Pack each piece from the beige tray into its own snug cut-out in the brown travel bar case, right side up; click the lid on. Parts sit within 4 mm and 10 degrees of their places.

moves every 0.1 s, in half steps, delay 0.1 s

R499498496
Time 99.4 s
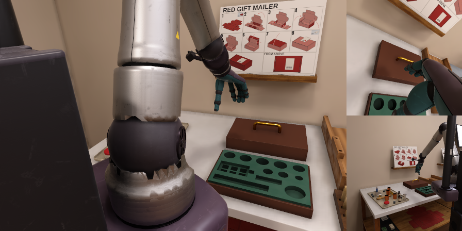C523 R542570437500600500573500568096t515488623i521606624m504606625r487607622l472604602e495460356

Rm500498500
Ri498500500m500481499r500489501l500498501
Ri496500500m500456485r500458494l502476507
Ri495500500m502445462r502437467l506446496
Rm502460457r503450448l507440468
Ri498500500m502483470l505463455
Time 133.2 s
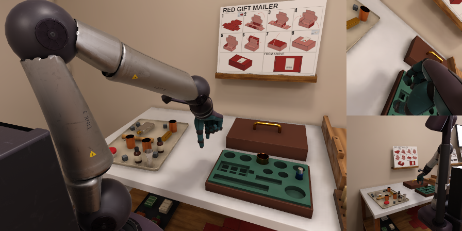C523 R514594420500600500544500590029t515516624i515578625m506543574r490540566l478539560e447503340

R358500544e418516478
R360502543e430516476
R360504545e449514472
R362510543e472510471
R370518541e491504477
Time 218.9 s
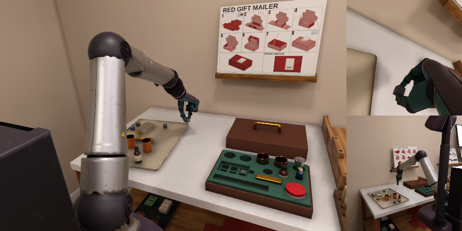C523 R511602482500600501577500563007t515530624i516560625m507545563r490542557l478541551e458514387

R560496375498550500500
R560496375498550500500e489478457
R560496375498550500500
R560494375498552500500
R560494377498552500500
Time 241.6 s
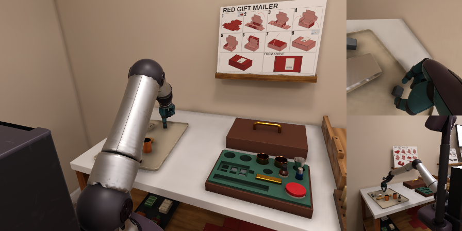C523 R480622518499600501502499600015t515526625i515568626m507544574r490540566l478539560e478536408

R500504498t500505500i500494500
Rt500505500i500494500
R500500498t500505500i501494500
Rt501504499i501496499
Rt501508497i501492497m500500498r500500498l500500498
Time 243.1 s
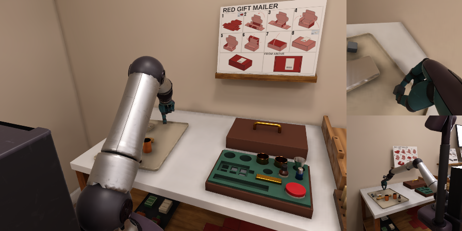C523 R481613516500600501498499600006t515531624i516561626m507544566r490541558l479540553e481531403

R562442393500466500500
R567458380500464500500
R570474373500464500500m500501499r500501499l500501499
R571484369500462500500
R573490369500462500500e577488396
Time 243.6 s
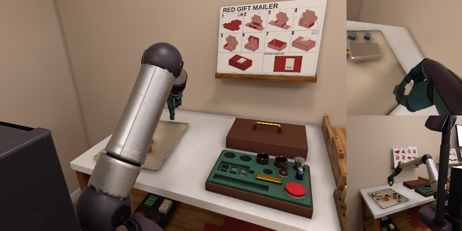C523 R494603495500600501476499597006t515531624i516561625m507545563r490542556l478542551e496522383

R573494369498462500500
R573496369498462500500
R573496369498464502500
R573496369500464502500
R573496369500464502500
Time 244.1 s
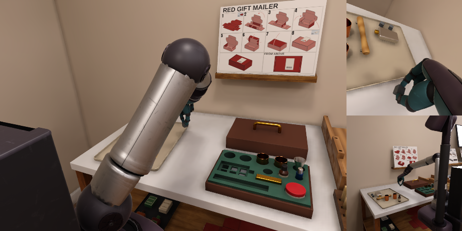C523 R508602469500600501452500588007t515531624i516561625m507545563r490543556l478542550e507521363

R572496367500462500500
R573496369498462500500
R573496369498462500500
R573496369498464502500
R573498369498464502500
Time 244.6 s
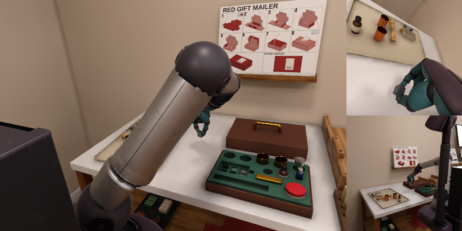C523 R523601443500600501431500573007t515531624i516561625m507545563r490543556l478542550e512522347

R573500369498464500500
R571506369498462500500
R566516376498464500500
R561528389500468500500
R547538413500474500500
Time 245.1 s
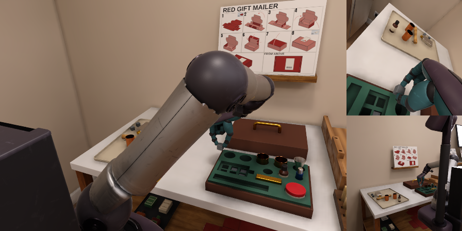C523 R537602418500600501416500554007t515531624i516561625m507545563r490543556l478542550e516526335

R531548443498482500500
R516546468498488500500
R505536487
R501522494
hold
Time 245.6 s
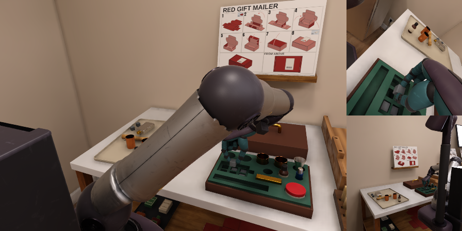C523 R542611409499600500410499544007t515531624i516561625m507545563r490543556l478542550e520530333

hold
hold
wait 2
Rt503513496
R496500501
hold
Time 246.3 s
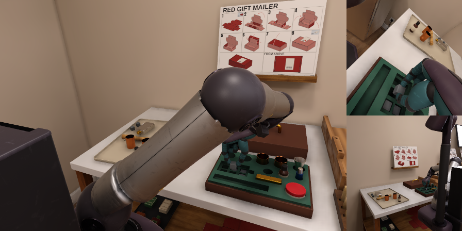C523 R542611409500600500410500544007t516531624i516561625m507545563r490543556l478542550e520530333

Rt501512496
hold
hold
R496506501496498493500
R495516503493496485500
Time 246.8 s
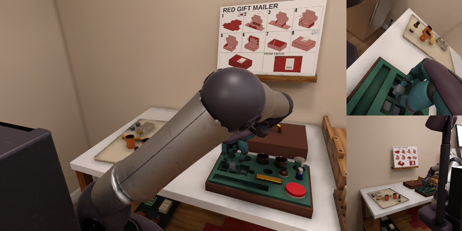C523 R542612409500600500410500544006t516531624i516561625m507545563r490543556l478542550e520530333

R491524506490496480500
R491526504490498480500
R492524502492498483500
R494518499495500487500
R496514499
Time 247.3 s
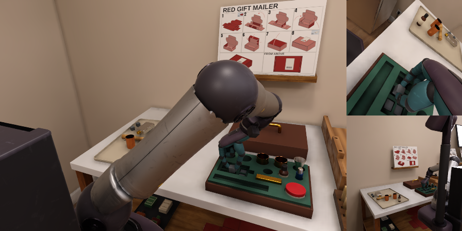C523 R541616409511599494410513542006t516531624i516561625m507545563r490543556l478542550e518527337

R496510501499500496500
Rt500512497
hold
hold
hold
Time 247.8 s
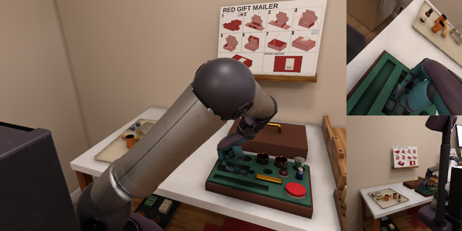C523 R541618410514599493410515542007t516531624i516561625m507545563r490543556l478542550e517527337

R502500498506500509500
R505504495510500518500
R507508494511500524500
R507510494511500522500t500509498i501491498
R503506495507500515500t500503499i500497499
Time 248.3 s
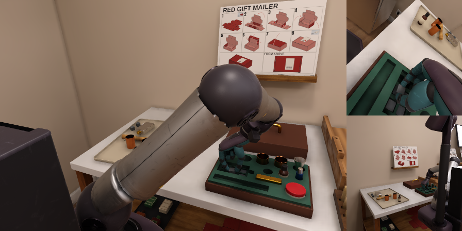C523 R542619409505600498409505542007t516531624i516561625m507545563r490543556l478542550e522532335

Rt500499500i500501500
R500500498t500497500i500503500
Rt500496500i500503500
hold
Rt500499500i500502500
